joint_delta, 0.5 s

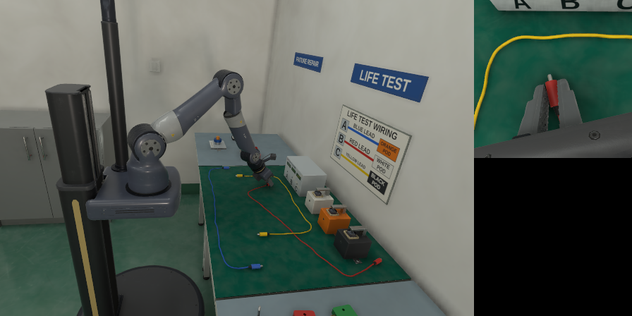R joints -20 62 89 -11 -10 9, 607 205 16, 58 24 -78, 39 -92 0, 14. Torso joints 544. Base. Camera 184 -938 665, 19 89 -40, 98 -18 8

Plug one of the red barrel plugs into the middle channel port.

R501480512495508504486 B500500500
